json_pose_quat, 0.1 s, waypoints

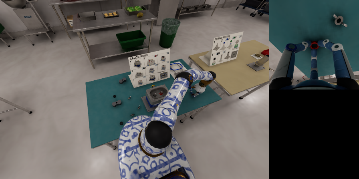R 291 -576 15, -1 0 -100, 64 -77 0, 22, tips 0 -18 147, 17 10 147, -16 9 147. Base. Head -20 54. Camera 8 126 808, 55 -20 -81, -34 -94 0
{"arm": {"position": [0.291, -0.576, 0.015], "rotation": [0.001, 0.941, 0.338, -0.005], "gripper": 0.022, "thumb": [0.000, -0.018, 0.147], "index": [0.017, 0.010, 0.147], "middle": [-0.016, 0.009, 0.147]}, "base": [0.000, 0.000, 0.000], "head": [-0.351, 0.951]}

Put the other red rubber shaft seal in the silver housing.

{"arm": {"position": [0.292, -0.575, 0.024], "gripper": 0.007, "thumb": [0.000, -0.014, 0.146], "index": [0.014, 0.008, 0.145], "middle": [-0.011, 0.007, 0.145]}, "head": [-0.340, 0.949]}
